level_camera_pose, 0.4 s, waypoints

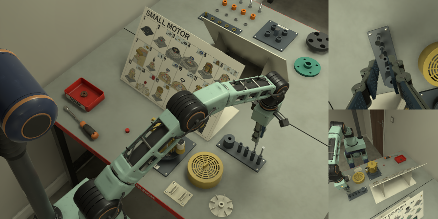R 361 1283 895, -1 100 -1, -65 -1 -76, 20. Base. Camera 1458, 1 78 62, 100 -1 0
R590821474499600499435499424020 B500500500

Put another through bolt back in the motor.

R591830474500600500437500423020
